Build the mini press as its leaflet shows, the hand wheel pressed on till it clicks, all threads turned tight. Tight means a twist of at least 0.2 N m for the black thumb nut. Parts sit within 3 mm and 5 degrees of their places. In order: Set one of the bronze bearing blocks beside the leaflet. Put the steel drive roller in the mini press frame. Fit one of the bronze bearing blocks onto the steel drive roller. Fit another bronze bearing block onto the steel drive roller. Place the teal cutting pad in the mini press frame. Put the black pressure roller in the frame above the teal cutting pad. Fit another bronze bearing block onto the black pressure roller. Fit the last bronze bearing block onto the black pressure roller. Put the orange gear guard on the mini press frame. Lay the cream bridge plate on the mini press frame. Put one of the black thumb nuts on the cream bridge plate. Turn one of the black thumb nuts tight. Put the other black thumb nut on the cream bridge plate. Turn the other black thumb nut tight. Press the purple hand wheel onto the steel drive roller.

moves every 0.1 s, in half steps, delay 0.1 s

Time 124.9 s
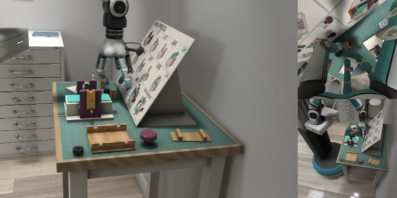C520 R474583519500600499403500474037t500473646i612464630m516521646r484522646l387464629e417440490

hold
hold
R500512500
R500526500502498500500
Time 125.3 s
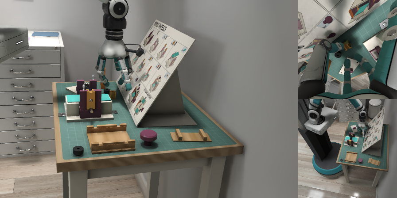C520 R474584519500600500403500474037t500473646i612464630m516521646r484522646l387463629e418440490

R498534500
R498534498
R498528498
R498520498
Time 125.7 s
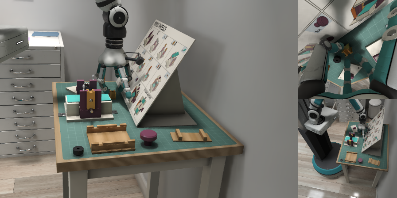C520 R474591519500600500404500473037t500473646i612464630m516521646r484522646l387463629e423444493

R498510498
hold
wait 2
Rt500503500m499498500r501498500
Rt500505500m498497500r502497500
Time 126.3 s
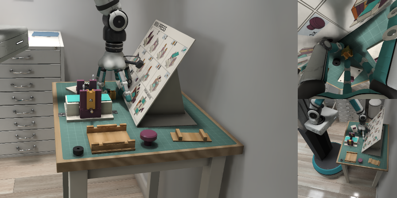C520 R474593519500600500404500473037t500474646i612464630m515521646r484522646l387463629e424445493

hold
Rt500505500m497497500r503497500
Rt500505500m497497500r503497500
Rr503497500
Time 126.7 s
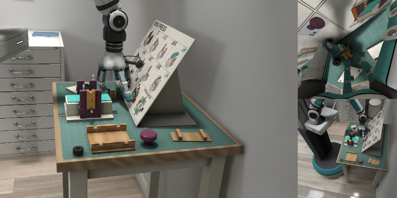C520 R474593519500600500404500473027t500480646i612464630m513518646r487518646l387463629e424445493

Rt500505500m498497500r502496500
Rt500505500m498497500r502496500
Rt500505500m498496500r502496500
Rt500503498m499498499r501498499l501500501
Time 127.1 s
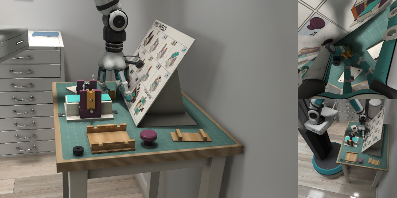C520 R474592519500600501404500473020t500484648i612464630m511515647r489515647l387463629e424445493

Rt500508495i497501503m496494496r504494496l504501503
Rt500513491i495502505m493490493r507490493l506502505
Rt500515491i494502505m493490493r507489493l506502505
Ri494502505m493489493r507489493l506502505
Ri494502505m494489494l506502505
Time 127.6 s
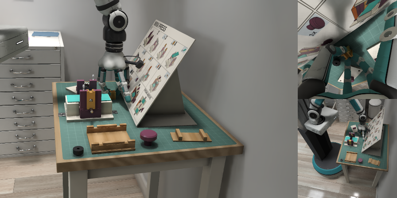C520 R474593519500600500404500473017t500485646i607466634m509515646r490515646l393465634e424445493

Ri494502505l506502505
Ri494502504r506489494l506502504
R498486498i494502504m495489494r505489494l506502504
R498464498l506502504
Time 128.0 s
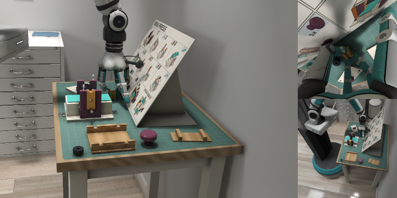C520 R474592519500600500404500473017t500485646i600468640m509515646r491515646l400468639e423444493

R488444494i495501503l507502504
R469430485
R449424472
R439424460i497501501m496489494l503501501
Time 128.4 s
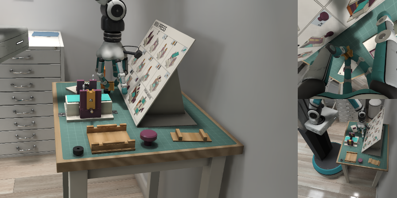C520 R470580517500600501404501473017t500485646i595469643m509515646r491515646l407470643e411436486

R438434452500506500500
R444446448500518502500i498501501r504488494l503501501
R458462456498534502500i496501502
R473478469498550502500
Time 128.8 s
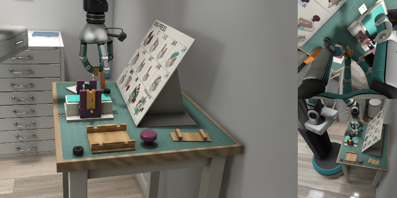C520 R458567507501600501402501482017t500485646i593470644m510514646r491514646l410471645e394428477

R485490481500560502500
R490492486500562500500
R490494486500562500500
R491494486500560500500
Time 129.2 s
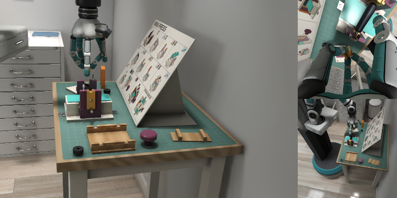C520 R455565503501600500404500526017t500485646i589471645m509514646r491514646l410471645e390427475

R492494488500560500500
R492494490500560502500
R492494490500562502500
R492494488500562500500
